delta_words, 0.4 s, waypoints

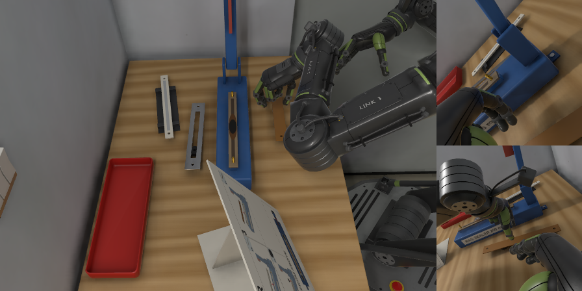R 331 707 810, -24 47 -85, -94 10 32, 96, tips 15 -12 123, 21 106 124, 4 106 125, -13 107 122, -28 104 102. L 114 786 787, -2 99 -12, 100 2 -2, 41, tips 15 -18 125, 24 -74 125, 7 -74 126, -10 -42 57, -22 -41 52. Base. Camera 839, -4 78 63, 100 5 0

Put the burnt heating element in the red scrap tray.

R near 1 tipaway 0t500500500 L left 97 up 45 near 86 tipaway 5 open 3t500500500i500497500m500496500r500501507l501501505 B500500500
